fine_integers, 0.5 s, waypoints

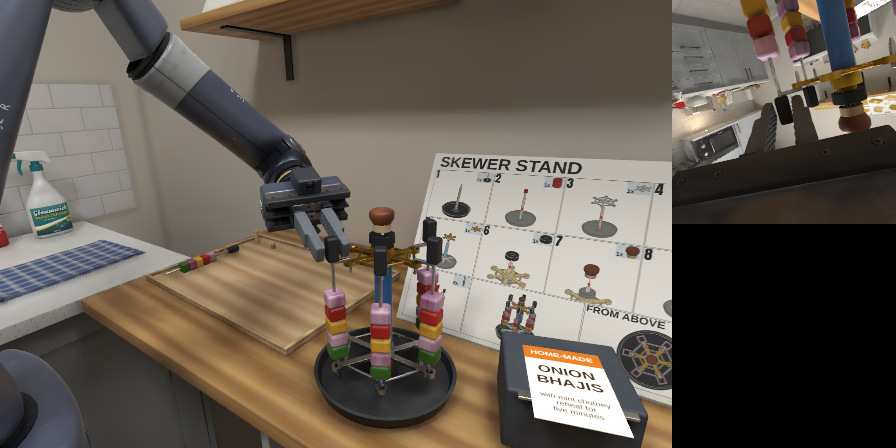R 408 -229 1116, -44 -83 -34, 88 -47 0, 20. Base. Camera 103 -505 1272, 72 63 -30, 64 -76 -5
40832,-22875,111644,18672,11185,-13112,2000,0,0,0

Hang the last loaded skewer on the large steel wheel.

41178,-22170,113888,18525,11525,-12778,3251,12,18,3
